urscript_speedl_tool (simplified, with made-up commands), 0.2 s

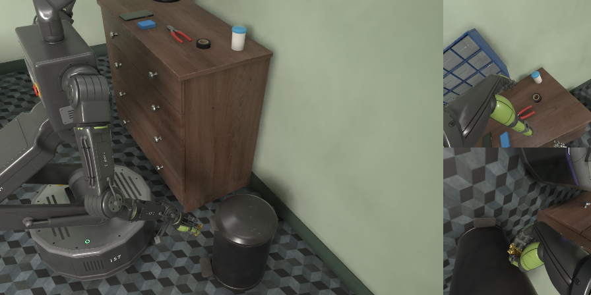R -30 1211 869, 85 53 1, -45 70 56, 17, tips 14 29 124, 21 62 125, 5 60 125, -12 58 121, -28 58 109. L -187 323 1334, 19 98 -4, -84 14 -52, 96, tips 15 12 123, 21 -106 124, 4 -106 125, -13 -107 122, -28 -104 102. Camera 1465, 4 65 76, 100 -6 0

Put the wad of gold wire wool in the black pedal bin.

right: speedl(in_tool([0.056, 0.002, 0.045, 0.20, 0.07, -0.08]), a=5)
right: rq_move(250)
right: set_thumb([0.000, 0.000, 0.000])
right: set_index([0.000, 0.000, 0.000])
right: set_middle([0.000, 0.000, 0.000])
right: set_ring([0.000, 0.000, 0.000])
right: set_little([0.000, 0.000, 0.000])
left: speedl(in_tool([-0.002, 0.000, 0.000, 0.00, 0.00, 0.00]), a=5)
left: rq_move(0)
left: set_thumb([0.000, 0.000, 0.000])
left: set_index([0.000, 0.000, 0.000])
left: set_middle([0.000, 0.000, 0.000])
left: set_ring([0.000, 0.000, 0.000])
left: set_little([0.000, 0.000, 0.000])
